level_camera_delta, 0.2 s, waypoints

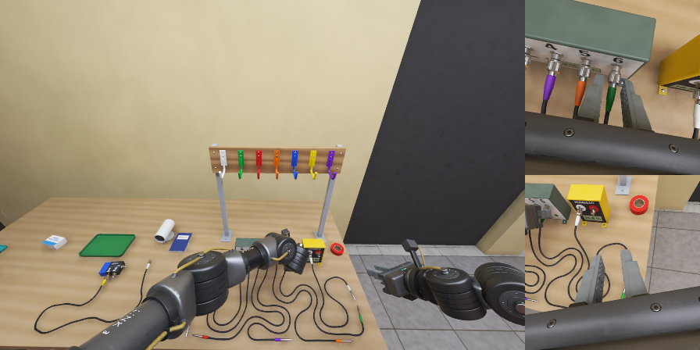R 346 559 352, -23 71 67, 94 0 33, 22. L 92 704 501, -5 81 59, 100 7 -1, 22. Base. Head 0 31. Camera 788, 0 52 85, 100 0 0

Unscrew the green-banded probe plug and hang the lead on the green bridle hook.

R500500500 L499511509500500500500 B500500499 E499501
